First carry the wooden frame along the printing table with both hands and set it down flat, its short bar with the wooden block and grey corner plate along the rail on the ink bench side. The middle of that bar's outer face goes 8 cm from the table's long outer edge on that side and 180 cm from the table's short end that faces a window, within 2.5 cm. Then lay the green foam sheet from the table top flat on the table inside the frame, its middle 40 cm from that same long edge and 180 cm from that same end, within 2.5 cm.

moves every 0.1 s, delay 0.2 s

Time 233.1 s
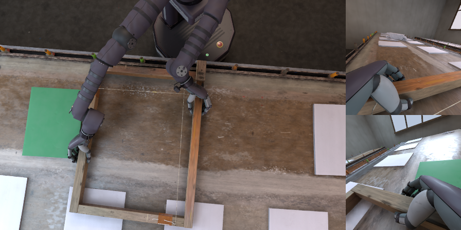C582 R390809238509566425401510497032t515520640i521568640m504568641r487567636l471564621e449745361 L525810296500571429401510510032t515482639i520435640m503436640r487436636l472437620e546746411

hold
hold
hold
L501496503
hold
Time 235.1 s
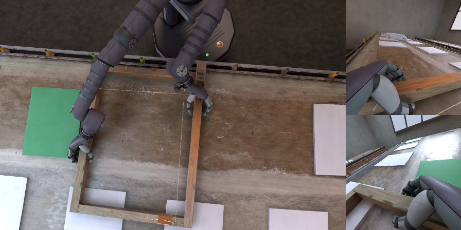C582 R391809238509565425401511497048t515511640i521573641m504574641r487580636l472576621e449746361 L525810296501570429401510510052t515492640i521425640m504425640r487424636l472421621e545747411

R493457518500502505500r501492500 L513455513
R484465523499504509500t500502499i500498499m500498499r501489500l500497500e506453501 L522460514
R473477528499506513500t501514498i500492498m500495498e516463493 L530469514
R461488533498508516500t500503500i500497500m500496500 L539477514
R451495538498508518500t500503500i500497500m500498500 L544484514
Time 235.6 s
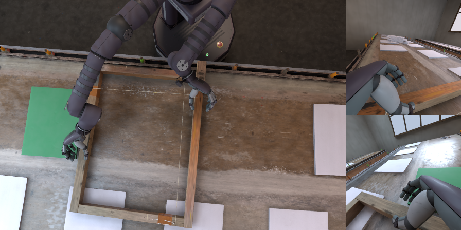C582 R388797243505565424400507499046t515511640i521573640m504573641r487574636l472576621e447728364 L528797299500570428401510510052t515492640i521425640m504425640r487424636l472421621e555731408

R445496540498507517500t499495501i500502501m500500501 L548488514
R442496541498506515500 L549489514
R441496542499504512500 L549490514
R441497543499502509500 L549490514
R446498540 L546491513
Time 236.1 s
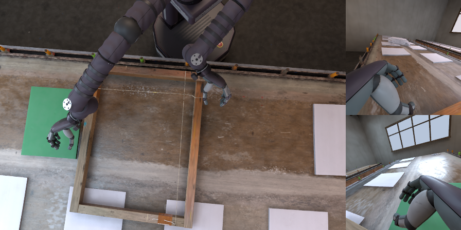C582 R369795256485563424401486508039t515515640i521569640m504570641r487570636l472573621e456724358 L544790304500570429401510510052t515492640i521425640m504425640r487424636l472421621e572717408

R454499536500500503500 L539492511
R463500530 L532493509
R468500528e480513514 L527494508
R466500531501500500500e486521509 L529494509e511494502
R460501537502501500500 L536492510e527489509
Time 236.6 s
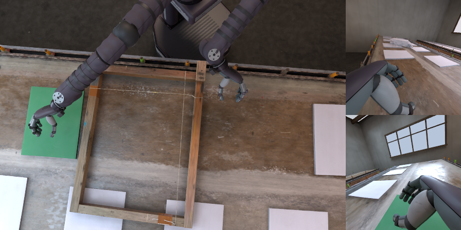C582 R349794270479561423403478509040t515515640i521569640m504570641r487570636l472573621e452731360 L560787308500570429401510510052t515492640i521425640m504425640r487424636l472421621e586709411

R454504545503503500500 L543491512
R451505550503505500500 L548490513
R453507551503507501500 L547490514
R457510551504509502500 L545491513
R465509544504509502500 L538492512
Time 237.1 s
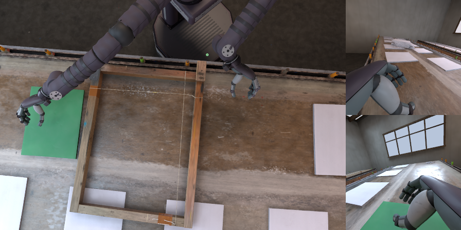C582 R333796283478563425403478510040t515515640i521569640m504570641r487570636l472573621e446740364 L574784311500570429401510510052t515492640i521425640m504425640r487424636l472421621e596703415

R475507534503508502500 L530494509
R484504523501506502500 L520496506
R492502513 L511497504
hold
hold
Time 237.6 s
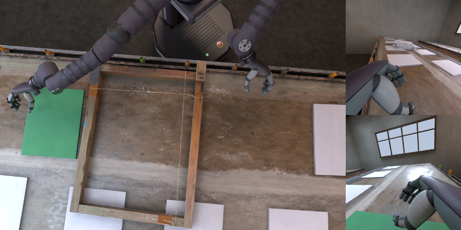C582 R319799299470566431405475518040t515515640i521569640m504570641r487570636l472573621e441752369 L588782315500570429401510510052t515492640i521425640m504425640r487424636l472421621e605698420

hold
hold
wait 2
R501504504
R501511505
R500522507500501500500
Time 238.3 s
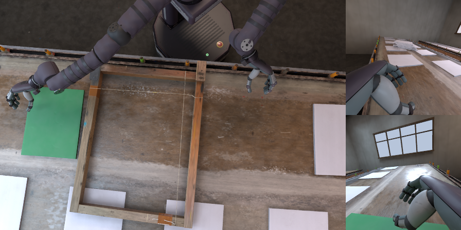C582 R317800300468565432405474520040t515515640i521569640m504570641r487570636l472573621e441754369 L589782315500570429401510510052t515492640i521425640m504425640r487424636l472421621e606698420

R501529507
R504531506500501499500
R507526505499501497500
R511516505499502493500
R516507504499502488500
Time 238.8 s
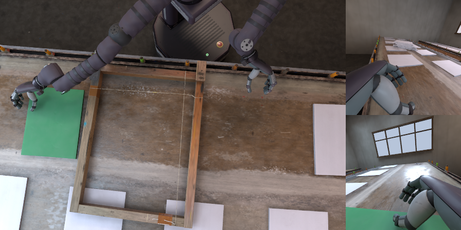C582 R318809302468566432405475521040t515515640i521569640m504570641r487570636l472573621e440761372 L589782315500570429401510510052t515492640i521425640m504425640r487424636l472421621e606698420

R522503502499502484500
R526500500499502482500t496497500
R526498500499501484500t496496500
R524498499499501487500t496496500r500499499
R519498500t497497500l500498500
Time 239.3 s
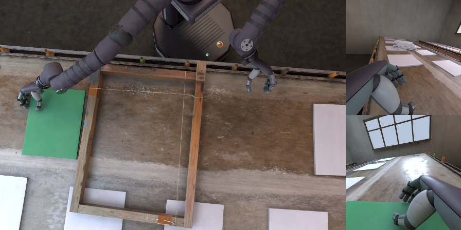C582 R324812303476569432403491524038t516516639i521569640m504570641r487571637l472574621e443754368 L589782315500570429401510510052t515492640i521425640m504425640r487424636l472421621e606698420

R514499500t500499500r500498499
Rt501501500l501498499
Rt502501500r500497500
R502499501
hold
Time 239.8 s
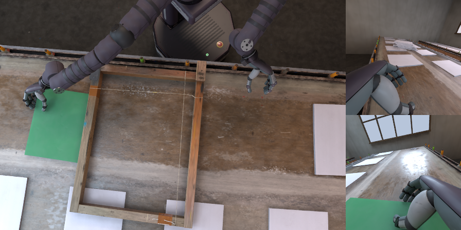C582 R330812302482571432403499525041t514513639i521569640m504570641r488572636l473573621e446745364 L589782315501570429401510510052t515492640i521425640m504425640r487424636l472421621e606698420

hold
Rr499496500
hold
R502495500l499499500
R504489499500500499500
R506477497
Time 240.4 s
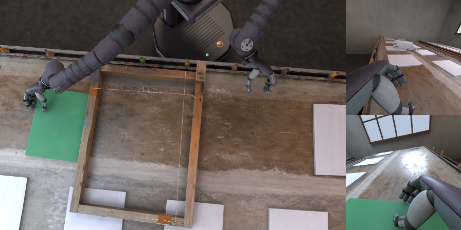C582 R330811302482571432403499525041t515514639i521569640m504570641r487571636l473573620e446745363 L589782316500570429401510510052t515492640i521425640m504425640r487424636l472421621e606698420

R507464497499500498500r501496499
R509453497499500496500r501496498l500498501
R510448499499500493500e510468495
R512445500499500491500
R514443500499501489500r501495498l501497500
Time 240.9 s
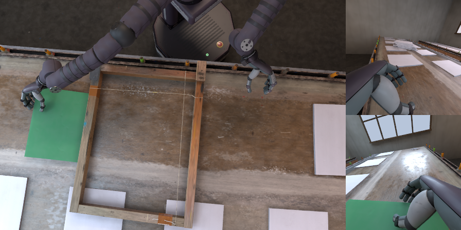C582 R332802300484571431403502524041t515514639i521569640m504570641r487571636l472574621e448738362 L589782315500570429401510510052t515492640i521425640m504425640r487424636l472421621e606698420

R517441499499501488500l501497499
R520441499498501487500
R525442498498500487500
R528444498498500486500
R533446498498500486500r499496500
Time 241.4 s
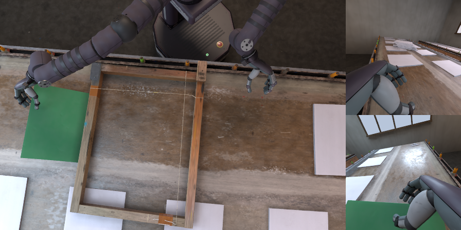C582 R338781300494571430404516525041t515514639i521569640m504570641r488570635l473572621e452724361 L589782315501570429401510510052t515492640i521425640m504425640r487424636l472421621e606698420

R536449498499500486500
R540453497499500487500l499501500e522467500
R543457497499500488500e525468499
R546463497499500489500r500498500l500502500
R547467497499500491500
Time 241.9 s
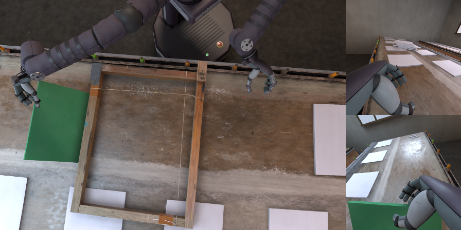C582 R352762298506570429409533524041t515514639i521569640m504570641r488568636l472571620e458709362 L589782316501570429401510510052t515492640i521425640m504425640r487424636l472421621e606698420

R546474496499499494500
R545481494498497497500r499501500
R541490489498496501500
R536499483498494505500t500505500i500495500m500495500r499496501l500495500
R529508475499494509500r500497502
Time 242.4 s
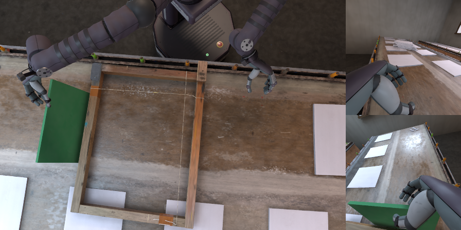C582 R370751296513568428412541522040t515514639i521569640m504570641r488566635l473573620e471696361 L589782315500570429401510510052t515492640i521425640m504425640r487424636l472421621e606698420

R524515469499493512500t500505500i500495500m500494500l500495500
R518518467499494514500t500499500i500500501m500499500l500497500
R513516472499495515500t500504499i500498499m500499499e517514486
R510513478499496513500t500503500i500498500m500499500
R506510484500497510500t500504499i500497499m500498499
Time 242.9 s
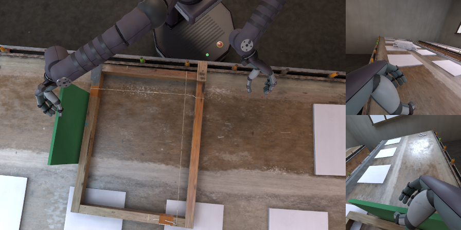C582 R380755285511569428406529514031t515518639i521565641m504564641r488563636l473566620e481693359 L589782315501570429401510510052t515492640i521425640m504425640r487424636l472421621e606698420

R504506490t500507499i500495499m500497499r500499499
Rt500500501i500500501m499500500r500500499
Ri500502501m500501501
Rt500502501i500497501m500496501r500496500l500495500
Rt500505500i500494500
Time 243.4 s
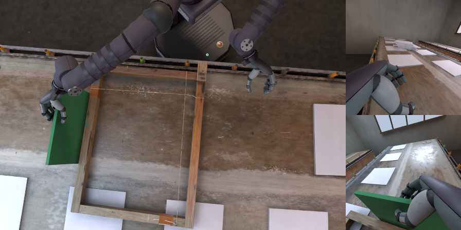C582 R381758280506570428402519511023t515524639i521561641m504562640r488563635l473566620e485697356 L589782315500570429401510510052t515492640i521425640m504425640r487424636l472421621e606698420

Rt500506500m500495500l500495500
Rt500505500i500494500m500495500r500496500l500496500
Rt500504500i500494500m500495500r500496500l500496500
Rt500501500i500494500m500494500r500496500l500496500
Rt500504499i500498499m500500499r500493500l500493500
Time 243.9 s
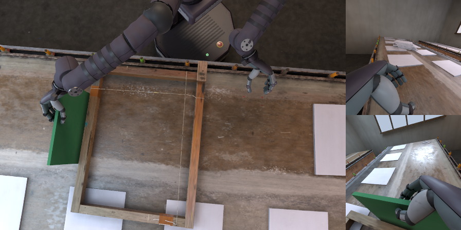C582 R382758280505570428402519511011t515529640i521554641m504556641r488557636l473559620e485697356 L589782315500570429401510510052t515492640i521425640m504425640r487424636l472421621e606698420

Rt500510497i499497498m500500499
Rt501516495i499496497m500499498r500499500
Rr501498499l500499500
R500498502i500494498m500497499r501497499
R500493502
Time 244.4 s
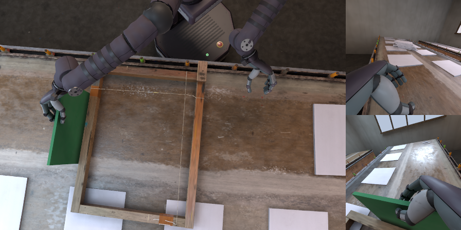C582 R382758280506570428402519511008t515530639i521552640m504554640r487554636l473553621e485697356 L589782315500570429401510510052t515492640i521425640m504425640r487424636l472421621e606698420

R500487502r500497499
R499475502499500500500
R499465502
R498458502
R499456502
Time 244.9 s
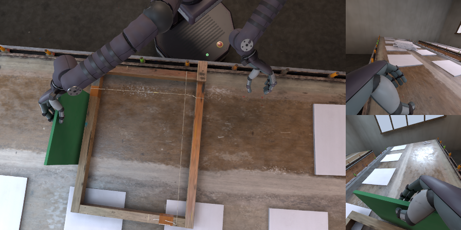C582 R381755280506570428402519511007t515530639i521552641m504553640r487553636l473553621e485696357 L589782315500570429401510510052t515492640i521425640m504425640r487424636l472421621e606698420

R499462502
R499470502
hold
R499489502
hold
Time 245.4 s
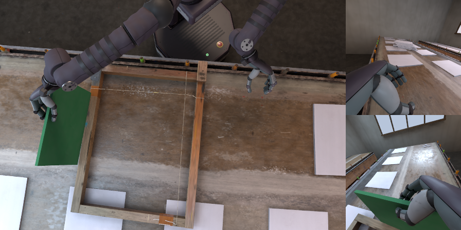C582 R381741280506569428402519511007t516531639i521552641m504553640r487553636l473552621e485692359 L589782315500570429401510510052t515492640i521425640m504425640r487424636l472421621e606698420

hold
hold
hold
Rt500512497i499493497r501497498l500499500
hold
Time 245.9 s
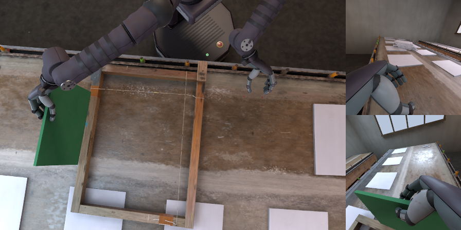C582 R381739280505569428402519511007t516531639i521552641m504553640r487553636l473552621e485692359 L589782315500570429401510510052t515492640i521425640m504425640r487424636l472421621e606698420

R501499502
Rr500499499l500499500
hold
hold
R509499501500499499500
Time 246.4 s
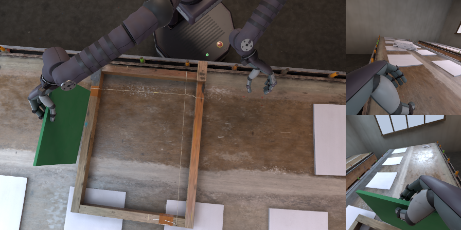C582 R381739280506569428402519511007t516531640i521552641m504553640r488552635l473551621e485692359 L589782315500570429401510510052t515492640i521425640m504425640r487424636l472421621e606698420

R518500500500498498500
R535501498500497497500e522489502
R549502497500496495500e530484505
R562505495499495494500e537481507
R569507495499495492500
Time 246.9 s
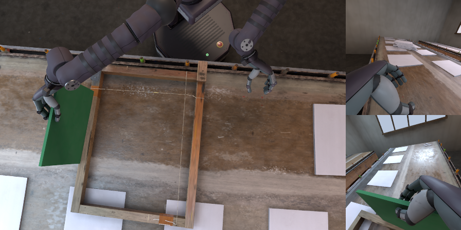C582 R387740279508569428403521509007t516530640i521552641m504553640r488552635l473551621e488690360 L589782315501570429401510510052t515492640i521425640m504425640r487424636l472421621e606698420

R571511496499496491500
R572514496500498490500
R573516496500499490500
R573518495500500489500
R573518496500500489500
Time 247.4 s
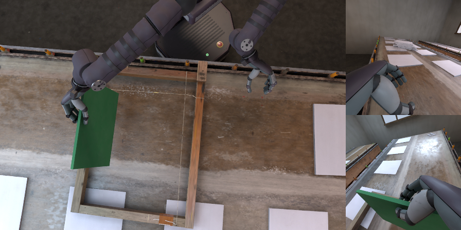C582 R413744277519567428405531504007t516530640i521552641m504553640r488552635l473551621e503682364 L589782315500570429401510510052t515492640i521425640m504425640r487424636l472421621e606698420

R572518496500500489500e538497509
R573518496500499489500e538499509
R572518496500499489500
R568520496499499489500
R560523496499500489500
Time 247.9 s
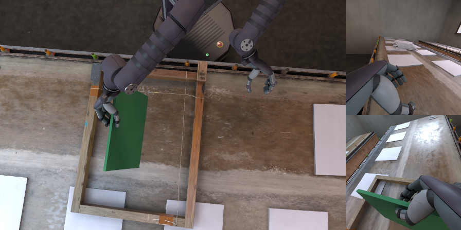C582 R442751274528563428410544504007t515530640i521552641m504553640r488553635l473551621e518680368 L589782315501570429401510510052t515492640i521425640m504425640r487424636l472421621e606698420

R545529498499500488500
R527535500500500487500
R503538502500500484500
R482539503500500482500
R466538504499500479500e435512478
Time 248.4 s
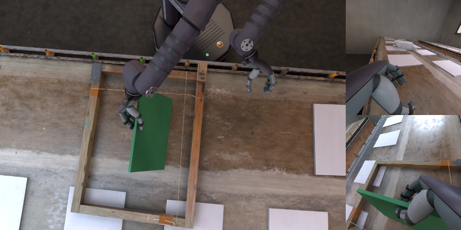C582 R461762273537558427418557504007t515530640i521552641m504553640r488553635l473551621e526679370 L589782315500570429401510510052t515492640i521425640m504425640r487424636l472421621e606698420

R459538505499500477500t500510497i500496498r500499500e432521475
R458536506498500479500t500503500i500499500m500499500
R461535506499501482500t500499500i500501500m500501500r500501500l500501500
R465533506500502491500t500497500i500503500m500503500r500503500l500503500
R468533506502504500500t500495500i500505500m500505500r500505500l500506500
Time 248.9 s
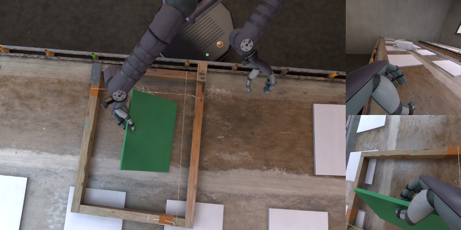C582 R450777274551545427437577503009t515529640i521553641m504553640r487553636l473551621e504684362 L589782315501570429401510510052t515492640i521425640m504425640r487424636l472421621e606698420

R471533505505504509500t500484500i500517500m500516500r500514500l500520500
R475535503508503515500t500495500i500508499m500505500r500505500l500510500
R478535501510502518500t500488499i499517498m500513500r500512500l500514499
R481536499511502520500t500492500i499514498m500509500r500511500l500510499
R486534498511502520500i499513499e530541478
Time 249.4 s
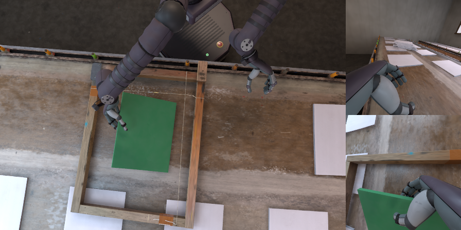C582 R438791275547550427434575509033t515518640i521568641m504565640r487564636l472567621e495694355 L589782316500570429401510510052t515492640i521425640m504425640r487424636l472421621e606698420

R489532498511502520500
R492527499509501520500i501497501
R494522499506501520500i501493501l500501500
R495516501504501521500
R496511501503501521500
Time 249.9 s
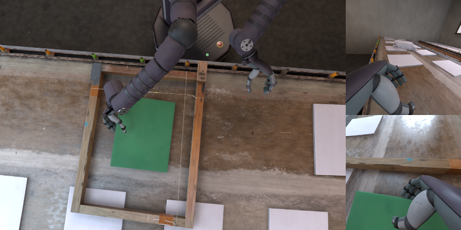C582 R432805274530570435418553520053t515510640i521580640m504575641r487575636l472577620e505708348 L589782315500570429401510510052t515492640i521425640m504425640r487424636l472421621e606698420

R497506502502500518500
R498502501501500514500i500499500
R498500501500500509500m500499499
hold
Rm500499500
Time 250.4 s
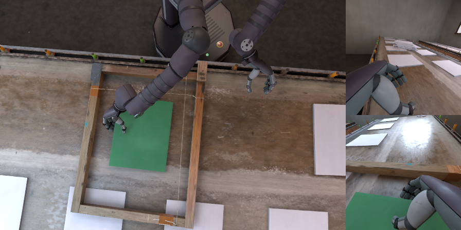C582 R429809274512578438408531522050t515510640i521575640m504575641r487575636l472578620e517718346 L589782315500570429401510510052t515492640i521425640m504425640r487424636l472421621e606698420

hold
hold
hold
R498497502500500501500t500497499i500503500m500504500r500502500l500503500
R494493503500500502500t500495499i500505500m500506500r500505500l500505500
R491482505500500503500t500495500
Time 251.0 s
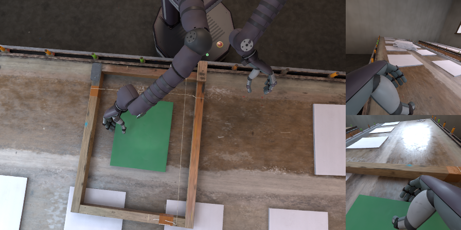C582 R429810274510578438407529522049t515510640i521575640m504574640r487576636l472578620e519720346 L589782315500570429401510510052t515492640i521425640m504425640r487424636l472421621e606698420

R489469507m500502500
R491454510500500502500
R493442513
R495436514e508467513
R496435514e508468514
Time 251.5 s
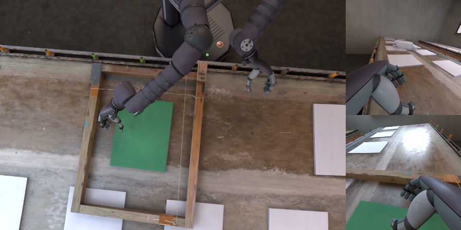C582 R426800276507578438406526522060t515504640i521579640m504580640r487581636l472583620e519716347 L589782315500570429401510510052t515492640i521425640m504425640r487424636l472421621e606698420

R497444513
R498456510
R499472508
hold
hold
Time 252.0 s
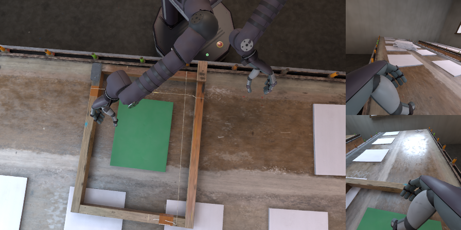C582 R424779281507578438406526522060t515504640i521579640m504580640r487581636l472583620e522704352 L589782316500570429401510510052t515492640i521425640m504425640r487424636l472421621e606698420

R500497501
hold
hold
hold
hold
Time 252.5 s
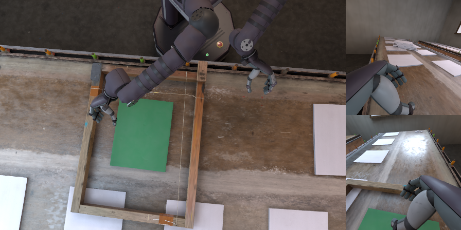C582 R424777281507578438406526522060t515504640i521579640m504580640r487581636l472583620e522702353 L589782315500570429401510510052t515492640i521425640m504425640r487424636l472421621e606698420

hold
hold
hold
hold
hold
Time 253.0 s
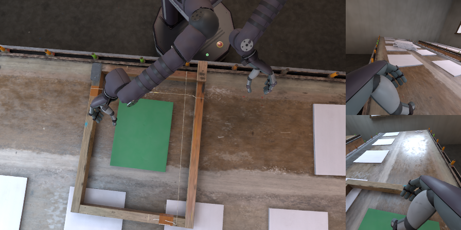C582 R424777281507578438406526522060t515504640i521579640m504580640r487581636l472583620e522702353 L589782315500570429401510510052t515492640i521425640m504425640r487424636l472421621e606698420

done
